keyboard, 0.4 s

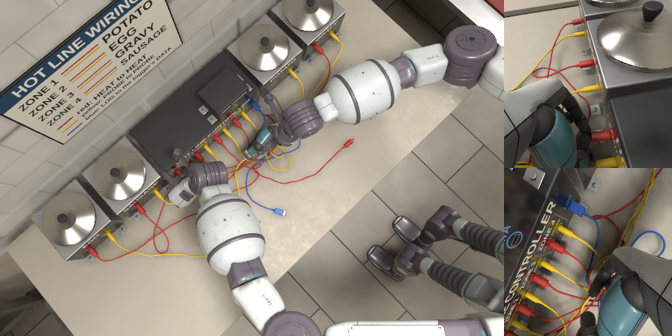R -31 1170 248, -75 45 -49, 28 88 38, 14, tips 24 34 133, 26 83 135, 9 54 93. L -228 1218 178, -7 88 47, 59 -34 74, 0, tips 22 -49 131, 28 -69 136, 9 -56 79. Base. Camera 1260, -2 98 17, 100 2 0

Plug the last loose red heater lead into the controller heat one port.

R> x1 L> d3 s3 z2 thumb 0 6 0 index -1 -7 -1 middle 0 0 1 B 0 0 -0.1
